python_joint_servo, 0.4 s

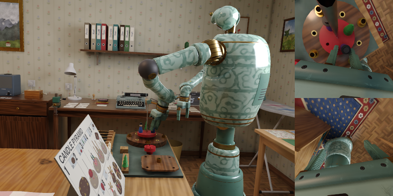R joints 75 36 -114 100 -132 70 -126, 370 -173 85, 0 1 -100, 0 -100 -1, 110. L joints 67 57 -116 124 45 -71 109, 318 244 96, 34 -2 -94, -5 -100 0, 32. Torso joints 455. Base. Camera -485 1351 483, 61 -78 -15, -78 -62 5
right.servo_j([1.313, 0.620, -1.995, 1.749, -2.298, 1.227, -2.191])
right.gripper.move(0.110)
left.servo_j([1.173, 0.989, -2.028, 2.170, 0.793, -1.243, 1.904])
left.gripper.move(0.032)
torso.move(0.455)
base.move(0.000, 0.000, 0.000)

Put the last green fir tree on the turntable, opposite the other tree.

right.servo_j([1.313, 0.620, -1.995, 1.749, -2.299, 1.228, -2.190])
left.servo_j([1.162, 1.159, -2.072, 2.352, 0.724, -1.326, 2.022])
